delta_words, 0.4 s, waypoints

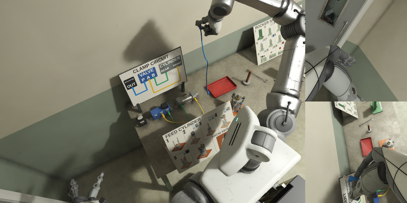R 131 574 795, -65 53 55, 66 75 5, 1, tips 18 39 122, 19 62 122, 7 49 68, -11 47 60. L -406 758 163, -25 32 91, 96 0 27, 104, tips 9 10 133, 25 -112 135, 6 -113 135, -11 -113 131. Base. Camera 1990, -14 82 56, 99 17 0

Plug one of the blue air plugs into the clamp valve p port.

R left 88 up 2 near 52 tipnear 1 ccw 1 close 1t501508498i501491496m500500500r500500500 L left 1 near 1m500500500 B500500500
